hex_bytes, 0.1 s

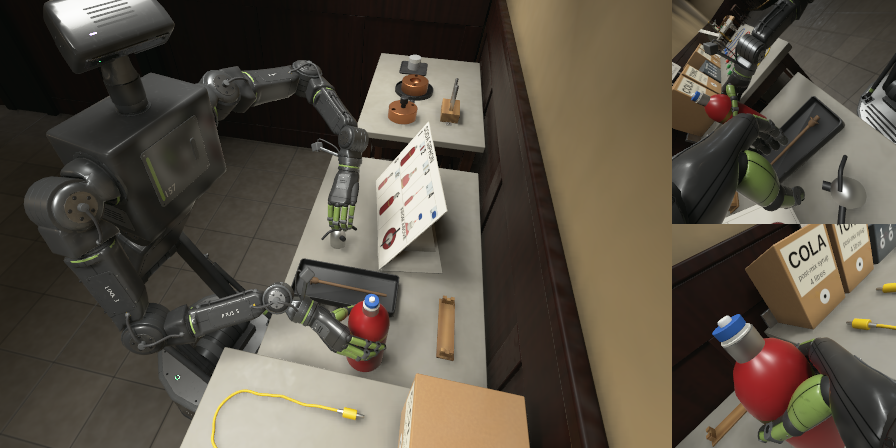R 86 823 454, 86 41 30, 34 -1 -94, 90, tips 15 -7 124, 21 102 125, 4 95 126, -13 97 122, -28 99 105. L 18 800 787, 8 100 -4, 33 1 94, 60, tips 15 -9 125, 21 -84 126, 4 -85 125, -13 -85 122, -28 -87 109. Base. Camera 966, 1 72 69, 100 -1 0

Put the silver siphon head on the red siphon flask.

80080080080080080037E80080080080080080080080080080080080080080080085F8A88BB7F78437C25FD800800800800800800800800800800800800800800800800800800
